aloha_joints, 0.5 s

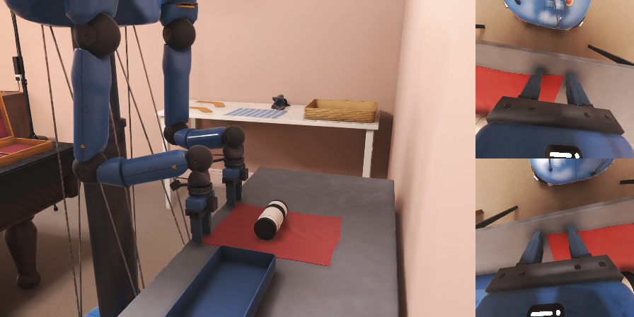R joints -12 -15 119 0 -103 11, 331 -165 20, 0 0 -100, -1 100 0, 48. L joints -25 -13 117 0 -104 25, 325 103 20, -1 0 -100, -1 100 0, 48. Torso joints 701. Base. Camera 815 -1121 568, -35 89 -29, 93 36 -1
[-0.430, -0.229, 2.039, 0.002, -1.816, 0.444, 0.51, -0.201, -0.270, 2.076, -0.002, -1.806, 0.191, 0.51, 0.701, 0.000, 0.000, 0.000]

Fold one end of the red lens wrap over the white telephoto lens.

[-0.427, -0.229, 2.011, 0.003, -1.786, 0.441, 0.51, -0.200, -0.271, 2.047, -0.001, -1.777, 0.190, 0.51, 0.701, 0.000, 0.000, 0.000]
